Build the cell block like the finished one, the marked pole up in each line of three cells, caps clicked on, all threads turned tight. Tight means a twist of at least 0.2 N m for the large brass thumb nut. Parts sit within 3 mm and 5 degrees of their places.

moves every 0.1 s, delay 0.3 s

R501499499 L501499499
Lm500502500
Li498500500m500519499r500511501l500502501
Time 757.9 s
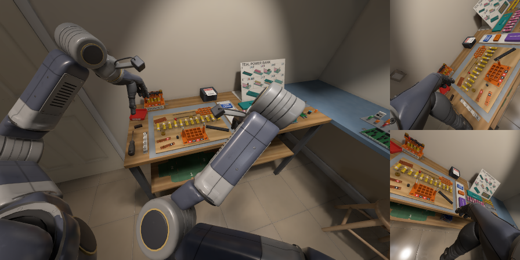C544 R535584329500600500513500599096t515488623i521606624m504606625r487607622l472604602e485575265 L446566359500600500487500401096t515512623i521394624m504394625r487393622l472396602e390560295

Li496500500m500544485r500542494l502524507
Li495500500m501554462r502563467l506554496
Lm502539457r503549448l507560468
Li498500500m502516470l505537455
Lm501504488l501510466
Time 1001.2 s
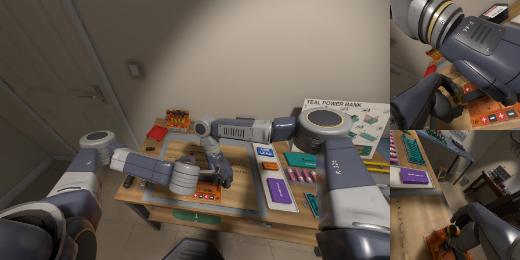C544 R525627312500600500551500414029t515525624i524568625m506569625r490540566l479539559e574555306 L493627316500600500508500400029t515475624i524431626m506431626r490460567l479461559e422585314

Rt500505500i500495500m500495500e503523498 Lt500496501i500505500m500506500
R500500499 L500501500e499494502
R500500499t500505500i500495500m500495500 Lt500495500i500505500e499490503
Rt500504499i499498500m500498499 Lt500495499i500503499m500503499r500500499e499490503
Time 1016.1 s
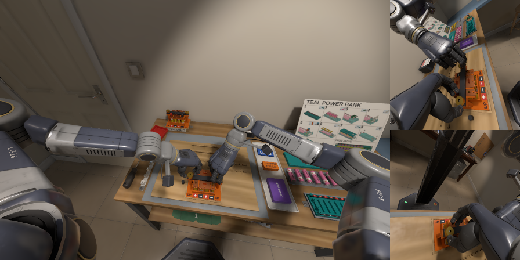C544 R525623312500600500440500420028t515525624i524568625m506569625r490540566l478539560e599571291 L493623316499600500410499456029t515475624i524431626m506431625r490460566l479461559e396544300

R500500499500460500500e468478521 L501499500500459500500
R500500499501452500500e464462521 L501500500500451500500
R500500499501452500500e462459517 L501501499501451500500
R501503499500458500500e468471511 L501503499501457501500
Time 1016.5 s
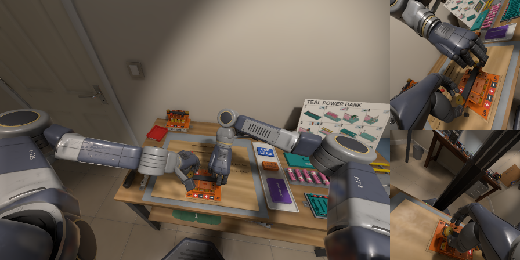C544 R525623312500600500491500400028t515525624i524568625m506569625r490540566l478539560e587565300 L493623316500600499447499415029t515475624i524431626m506431625r490460566l479461559e403556308

R501505499500473500500 L500506499500472502500
R500507498500489500500 L500508498500488501500
R500507499 L500508499
R500506499 L500506499500500501500
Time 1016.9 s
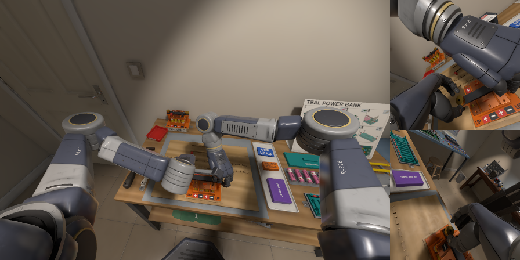C544 R525624312500600500549500413028t515525624i524568625m506569625r490540566l478539560e574553305 L493624316501600500505500400029t515475624i524431626m506431625r490460566l479461559e423566318

hold
R500501499
L500500499
hold
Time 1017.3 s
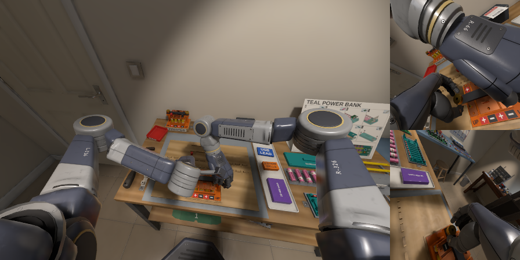C544 R525627312500600500551500414028t515525624i524568625m506569625r490540566l478539560e574554305 L493627316500600500508500400029t515475624i524431626m506431625r490460566l479461559e424568318

hold
Le497510498
Le496525494
Le495531492
Le496533490
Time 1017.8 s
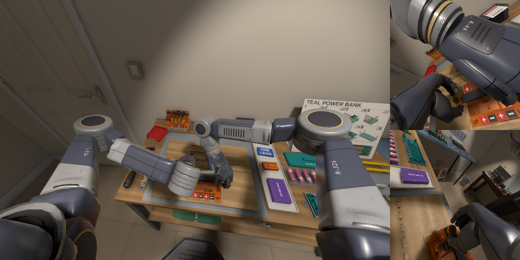C544 R525627312500600500551500414028t515525624i524568625m506569625r490540566l478539560e574555306 L493627316500600500508500400029t515475624i524431626m506431625r490460566l479461559e424570318

Le496533489
Le499532487
Le500526489
Re502510500
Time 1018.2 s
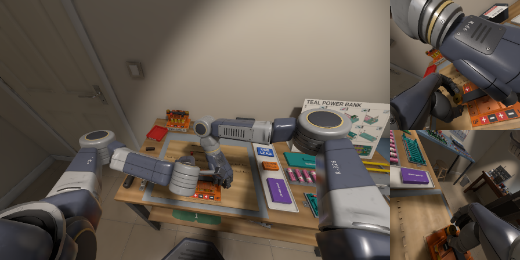C544 R525627312500600500551500414028t515525624i524568625m506569625r490540566l478539560e574555306 L493627316500600500508500400029t515475624i524431626m506431625r490460566l479461559e422584314

Re503517500
Rt500504500i500496500m500495500e503517499 Lt500496500i500506500m500505500
R500500499
R499501499t500504500i500496500m500495500 L500501500t500496500m500505500e498492503
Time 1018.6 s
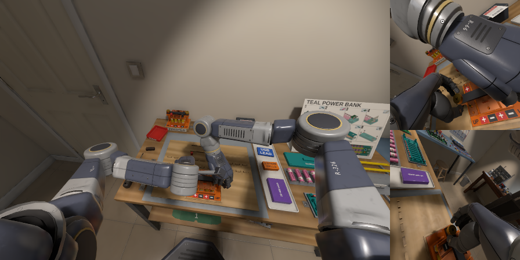C544 R525627312500600500551500414028t515525624i524568625m506569625r490540566l478539560e575558305 L493627316500600500508500400029t515475624i524431626m506431625r490460566l479461559e422591311

Ri500499500m500499500 Li500503499m500501499e498489504
R500500499500504500500t501511497i499496499m500496498r500500498l501501498 L500500499500504500500t500492498i499505498m500504498r500500498l500500499e494485504
R501500499500520500500t502519494i499492497m500493496r500500497 L500499499500519500500t501490497i499505498r500500497l500500497e475476499
R501500499500536500500t502518494i499492497m499493497r500500497l501501497 L500499499500535500500t500493498i499504499m500503499r500500497
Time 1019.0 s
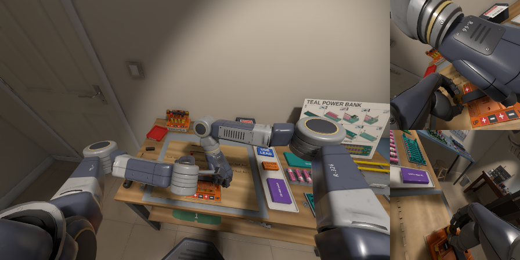C544 R524627312500600500551500414020t515529624i524564625m506564625r490540566l478539560e575560305 L493628316500600500508500400020t515472624i524437626m506436625r490460566l479461559e422588312

R501499498500545500500t503518494i499491497m499492497r500500497e530509487 L500499498500543500500t500491497i499504499m500503499r500500497l501500497
R501499498500549500500r500500497l500500498 L500499498500545500500t500489497i499506499m500504499r500500497e449479471
R500499498500550500500m500493498r500500497l500500498e536507480 L500499498500544500500t500488496i499507498m500505498r500500497l501499498
R500499498500550501500t504517495i499492498r500500497l500500498 L500499498500542500500t500487496i499509497m500506498r500500497l500500498
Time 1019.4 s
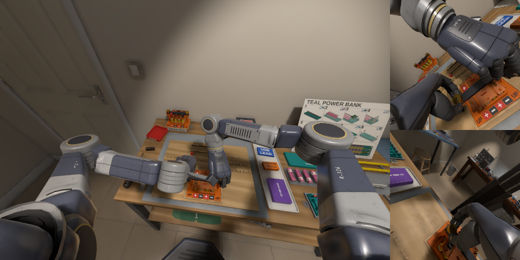C544 R525628313500600500506500400016t514531623i524563624m506562624r490540563l479540557e583564302 L493628316499600500463500407018t516470624i523437625m506437624r490460563l479461556e407578307

R501499498500549501500t504516495m500494498l500501498e538504472 L500500498499539499500t499488496l500500498
R501499498500547501500t503514496i499493498m500495498r500501497l500501498 L500500498499536499500t499489497i499508498r500499497l500500498
R500499498500546500500t503513496i498494498m500496498l500501498e533497469 L500499498500534499500i499507498l500499498
R500499498500544500500t503511497m500496499l500501498 L500499499500533500500
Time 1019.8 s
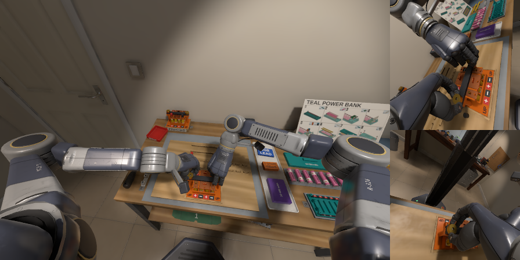C544 R524628312500600500435500424016t514531624i524563625m506561624r490540559l479540554e600566291 L493628316499600500415499447017t516469623i523437625m506437625r490460559l479460553e393565299

R500499498500543500500t503510497i499495499m500497499r500501499e525489471 L500499499500534500500t500489497m499505498r499499499l500499499
R500499498501542500500 L500499498500536499500t499490497i499506498l500499499
R499499498501539500500r499501499e512475482 L500499498500538499500t499491497m500504498r500499499
R499500499501536500500t503509498r499501499 L500499498500539500500r500499499
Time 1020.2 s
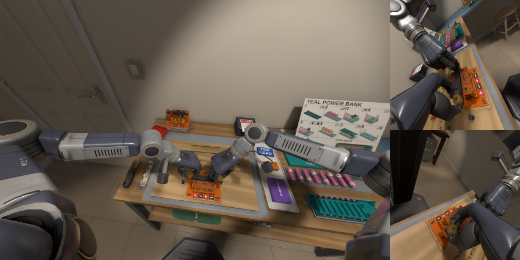C544 R524627313500600500402500482017t514531624i523563625m506562625r490541557l478542552e612563278 L493627316499600500400499496017t516469624i523437625m506437625r490459557l479459551e393559300

R500500499500533500500e497460498 L500499499500539500500t500490497
R500499498500528500500i499496499r500501499 L500499499500536500500t501488497r500499500
R499500498500525500500m500498499e495483503 L500499499500534500500t501487496m500505498e528502519
R499500497500525500500t502508498 L500499499500535500500t501485496i499507498m500507498
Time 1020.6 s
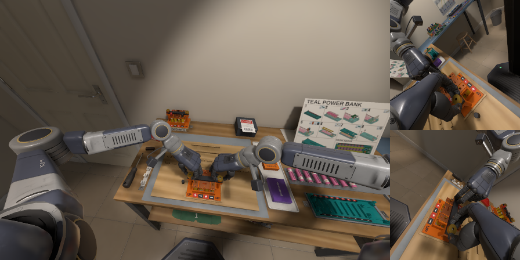C544 R525627313501600500407501537017t515531624i524563625m506562624r490542556l478542551e615549273 L493627316500600500415500552018t515470624i523438625m506437624r490458556l478458551e401569306

R499499498500528501500 L500499498501538501500e533497519
R499500498500531500500 L500499498501540501500t501486496e537493519
R499500499500536500500 L500499498500544500500e542487519
R499499499501541500500 L499499499500548500500t500488497i500505499m500504499
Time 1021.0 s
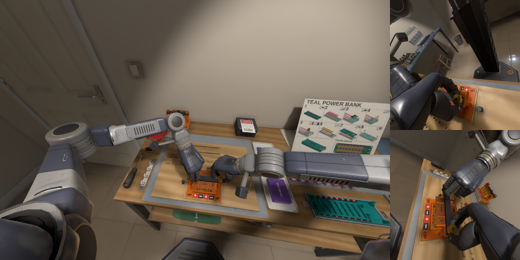C544 R525628312500600500429500570017t514530624i523563625m506562624r490543556l478542551e614548274 L493628316500600500455500589017t515470624i523439625m506438625r490457556l478458551e414570314

R499499499501544500500 L499499499501550500500t499489497i500504499e544488513
R499499500500546500500 L500499498501549501500t499490497m500503499e543478510
R499499500500544499500 L499499498501545501500t499491498i499503499e538472506
R499499499500538499500 L499499499500538500500t499492498m499502499e531476503
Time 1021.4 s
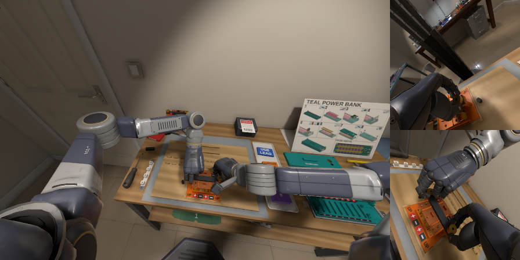C544 R524627312499600500481500598017t514530624i523563625m506562624r490543556l478542551e608565283 L493627316501600500524500597017t516470624i524439625m507438625r490457556l478458551e431564321

R499499499500522499500 L499499499500522500500t499493498i499502499
Lt498494498m500501499
L499499498501501500500l500500501
R500499499500501499500t504509498 Lt498492498m500502499
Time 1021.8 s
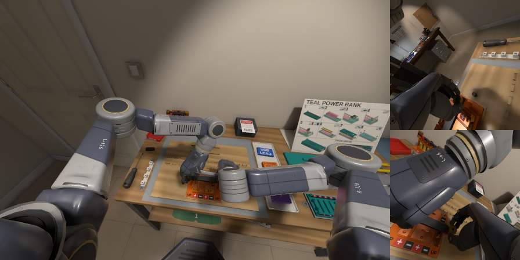C544 R524628312499600500532500595017t514530624i523563625m506562624r490543556l478542551e593574294 L493628316500600499571500571018t516470624i524438625m506437625r490457556l478458551e444556322

Lt499489497i500505499m500504499
Rm500498500 Lt499487497m500505499
Li499505499l500500499
Le497507500
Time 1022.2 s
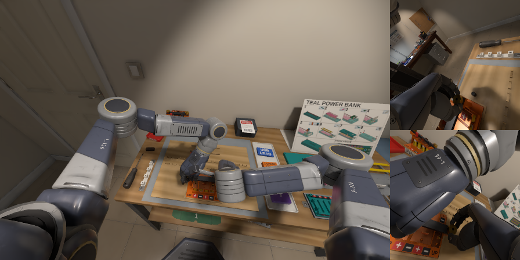C544 R524628312499600501533499594017t514530624i523563625m506562624r490543556l478542551e593575295 L493628316500600500572500570018t516471624i524438625m506437625r490457556l478458552e444556322

Rt504508498i500497499 Lt498490497i499504499m500503499e497516501
Rt503506498i500498499m500499499 Lt498494498i500503499m500502499e497517500
Rt501502500i500499500m500499500 Lt499498500i500501500m500501500
Rt500499500i500501500m500501500 Lt500501500i500499500m500499500
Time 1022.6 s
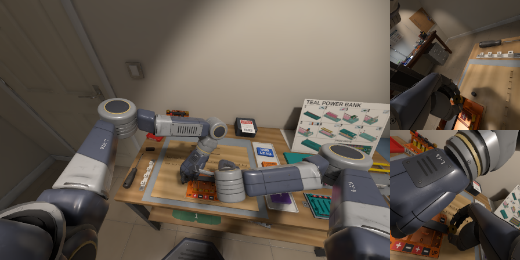C544 R524627312499600501533499594017t515530624i523563625m506562625r490543556l478542551e593574295 L493628316500600500572500570018t516470624i524438625m506438625r490457556l478458551e443559322

R499497499t500498500i500502500m500502500 L499497499t500501500i500498500m500498500
R499494499499498499500t500497500i500503500m500504500 L499494499501498500500t500502500i500496500m500497500
R500492499499487499500t500497500i500504500m500504500 L499492499501487500500t500503500i500496500m500496500
R501491499500473500500m500504500r500499502l500499501 L499491499500473500500t500503500i500496500m500496500
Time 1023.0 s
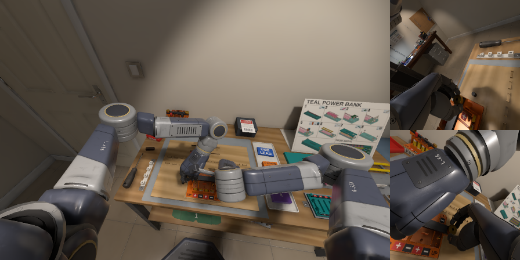C544 R524626312500600501533499594021t514528624i524565625m506564625r490543556l478542551e593574295 L493626316500600500571500570022t516473625i524437625m507436625r490457556l478458551e443561322

R501493499500459500500t501499500m500503500r500499504l501498503e544476465 L500493499500459500500t500502500i500497500m500497500r500502503l501502502e473505496
R500496498499450500500t501499500i500501500r500497504l501497504e548471454 L500496498500449500500t499500500r500503504l501502505e462505494
R500497498500450500500r500499505l501499505e539473455 L499498499500450499500r500502506l501501504e459507490
R500499498500455500500 L499499499500456499500r500500504l500500502
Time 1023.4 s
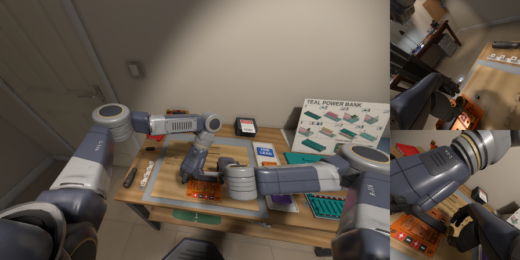C544 R524624312501600500485500599028t515525624i524568625m506568625r490542559l478540553e604568287 L493624316500600500530500595029t516475625i524432625m507432625r490458558l478460552e435562322

R500499499500459501500r500500502l500500503e512461478 L499499499500460500500r500500503l500501504e465504488
R500499500500465501500r500500502 L499500499500466500500r500500502
R500499501500471501500r500500502l500500502 L499500500500471500500r500500502l501500504e473501487
R500499501500473501500r500500502 L499499499500472500500r500500502
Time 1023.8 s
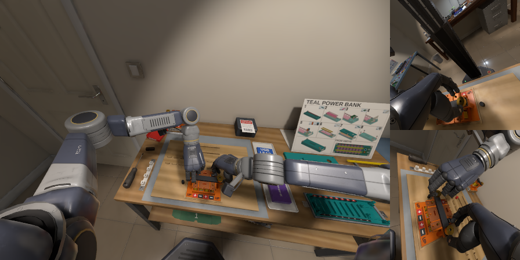C544 R524623312501600500431501572029t515525624i524569625m506569625r490541563l479539557e616553272 L493623316500600500470500595029t515475625i524431625m507431625r490459563l478461556e418564317

R500500501500471500500r500500502e504529500 L500499499500471500500r500500502e474498485
R499500499500466500500 L500500499500467500500
R499499498500461501500 L500500499501462500500e471490480
R499499498500459500500 L499499499501461499500
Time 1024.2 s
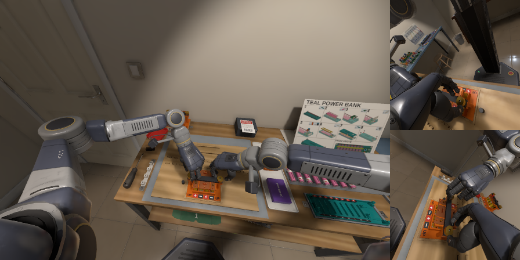C544 R525623313501600500407501536029t515525624i524569625m506569625r490540565l478539559e617553271 L493623316500600500431500572029t515475625i524431625m507431625r490460565l479461560e407564311

R499499498500460500500 L499499499500461499500e480481482
R500500499500461500500 L499500499500461500500
R501500499500464500500e478505526 L500500499500464500500e496461492
R500500499501469500500 L501499499500469499500e503464496
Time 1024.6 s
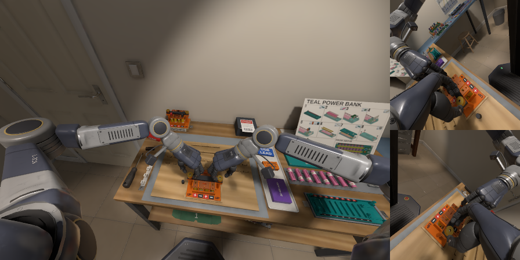C544 R525622312500600500405500469029t515525624i524569625m506569625r490540566l478539559e612565278 L493623316500600500401499514029t515475625i524431625m507431625r490460566l479461560e396557302

R500500499501473499500 L501499498500473500500e502484499
R500500499500474499500 L501499498500474500500e500503501
R500499500500472500500 L500499499500472499500
R500499500500469500500 L500500499500468500500
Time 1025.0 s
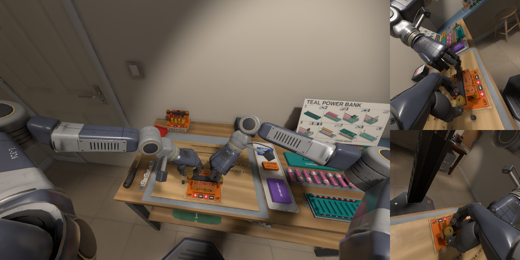C544 R524623312500600500426500433029t515525624i524569625m506569625r490540566l478539559e603567288 L493623316499600500404499473029t515475625i524431625m507431625r490460566l479461560e396544300

R500500499500467499500e474495519 L501499500500465500500
R500500499501464499500 L501499501501463500500
R500500499501456500500e466486520 L501499500501456500500
R500500499500451500500e460464520 L501500499500450500500
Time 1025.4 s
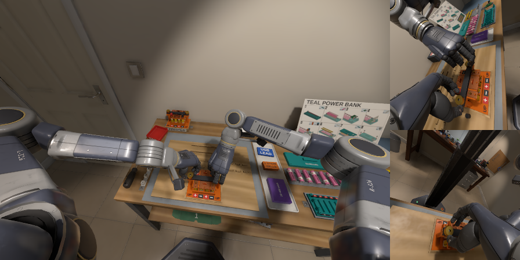C544 R525623312500600500464500407029t515525624i524569625m506569625r490540566l478539559e593566297 L493623316500600499426499432029t515475625i524431625m507431625r490460566l479461560e397553303

R500501499500454500500e464464515 L501501499500453500500
R501503499500461500500 L500504499501460501500
R501506498500477500500e485497505 L500506499501476502500
R500508498 L501509498
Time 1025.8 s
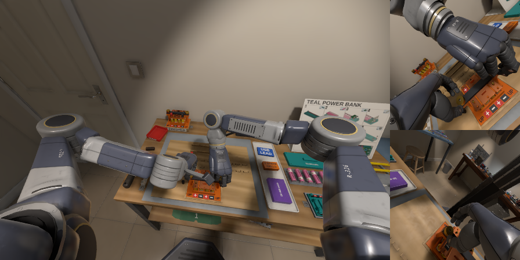C544 R524623312500600500533500405029t515525624i524569625m506569625r490540566l478539559e578555304 L493623316501600500487500401029t515475625i524431625m507431625r490460566l479461560e416565315

R500507499 L500508499
R500505499 L500505499
R500502499 L500502499
hold
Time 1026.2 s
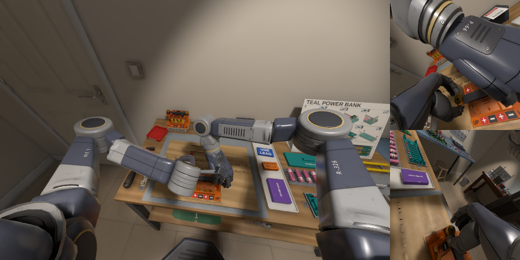C544 R525627312500600500551500414029t515525624i524569625m506569625r490540566l478539559e574555306 L493627316500600501508501400029t515475625i524431625m507431625r490460566l479461560e424570318

hold
hold
Le496510498
Le496524494
Le495529492
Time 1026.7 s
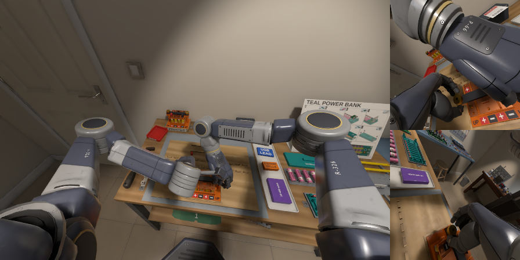C544 R525627312500600500551500414029t515525624i524569625m506569625r490540566l478539559e574556306 L493627316500600501508501400029t515475625i524431625m507431625r490460566l479461560e424570318

Le496528491
Le497524492
R500500499e501507500
Re502515500 L500500499500500500500e499506497
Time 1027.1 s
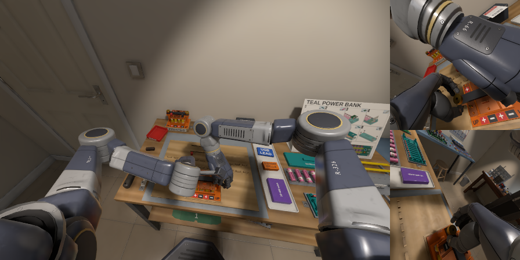C544 R525627312500600500551500414029t515525624i524569625m506569625r490540566l478539559e574556305 L493627316500600500508500400029t515475625i524431625m507431625r490460566l479461560e422582315

Rt500502500i500498500m500498500e502519499 Lt500496500i500503500m500503500e499503498
R500500499t500505500i500496500m500496500 Lt500494500i500505500m500505500
R500501499500500499500i500496500m500496500 L500501499i500505500m500505500e500492503
R499501499t500504500i500496500m500496500 Lt500493498i499503499m500503499r500500499l500500499e500489504
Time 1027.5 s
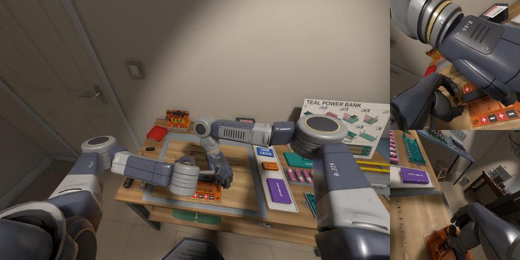C544 R524627312500600500551500414027t515526624i524568625m506568625r490540566l478539559e575561305 L493628316500600500508500400025t515473625i524433626m507433625r490460566l479461560e422586313

R500500499500501500500t500505498m500498499 L500500499500501500500t501488496i499506498m499505497r500500497l500500497e498490503
R500500499500514501500t501514496i499494498m500495498r500500497l501500498 L500500499500514500500t501488496e482484498
R500500499500532501500t502520493i498491497m500492496 L500499499500531500500t501488496m500505498r500500497l501500497
R500499499500543500500r500500497l501500497 L500499499500541500500t501485495i499507498m500506498r500500497e449483477
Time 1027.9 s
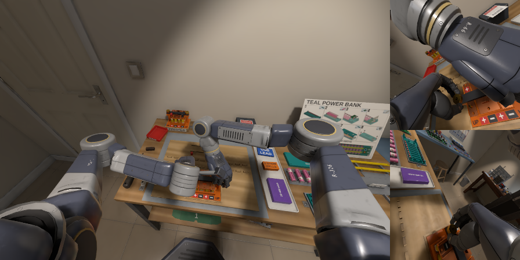C544 R524628312500600500550500414019t515529624i524564625m506564625r490540566l478539559e575562305 L493628316500600500507500400018t515469624i524436625m506436625r490460565l479461559e422582315

R500499498500547500500t503518494i499491497m500492497r500500497 L500499499500545500500m500507498l501500498
R500499498500549500500t503517495l501500498e537507480 L500499499500545499500t500485495r500500497l500500498
R500499498500550500500t503516495m499493498r500500497l500500498 L500499498500543499500t500485496l500500498
R501499498501548500500t503515496i498492498m499494498l500500498e538504473 L501499497500539499500t498486495i499510497m500505498r500500497l500500498
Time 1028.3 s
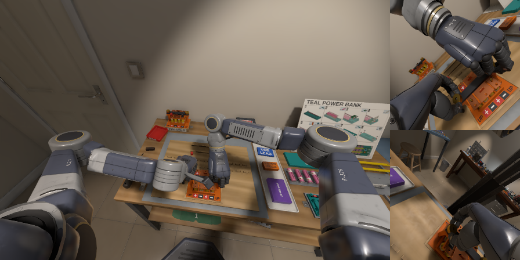C544 R524628313500600500493500400016t514532623i524563625m506562624r490540562l479539556e586566300 L493628316499600500452500412017t516468624i524436625m506437624r491460561l479461556e403573306

R501499498501546501500t502514496i498493498m500495498r500501497l500500498 L502500496499536499500t498487496i500510497m500501499r499499498l500499498
R500499498500543501500t502513496m500497498l500501498e531502471 L503500494499533500500t500488496m500501499l500499498
R500499499500540501500t501511497i499493498m500497499r500501498l500501498 L503499493499531500500r500499499
R500500499501539500500t500510497i499494498m500498499e522495475 L503500492498531500500t502490497m500501500r500499499l500499499e501509503
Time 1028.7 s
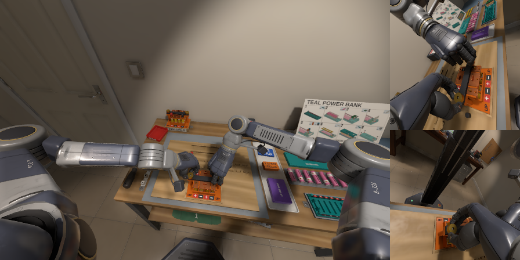C544 R525628312500600500427500432016t515531624i524564625m506561624r490540559l479539554e603568288 L492628317499600501411500454015t515466623i522432626m506441623r490460558l479460553e394557299

R500501500501540500500i499493498r499501499l500501499 L503500490498534500500r500499499e501539503
R499501501501540500500m500497499l500501499 L501501488497537500500i501510498r500499499l500499499
R500501501501538500500t500511497r500501499e511478485 L500501487497540501500r500499499
R500502502501535499500r500501499l500501499 L499502487497541502500t500513504i502502501m500495503r500501507l501502506
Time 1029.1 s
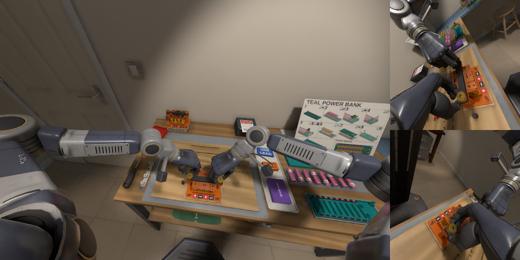C544 R524627312500600500401500487016t516532624i524564625m506562624r490541557l478541552e613565276 L493628319500600503400500498008t515460622i522434625m506442623r490458557l478459551e393559300

R500503502501531499500t500512497r500501499e497465501 L497503486497541502500t499514505i503501501
R500502501501528499500i498493498e492464505 L496503488498539501500t499511503
R498500499500526499500t503510497i498492498 L495501494499537501500t503503500i502502499
R498499498500519500500t504509498i498493498 L498500497499527501500t503500500i502502499r500500502l500500502e525500516
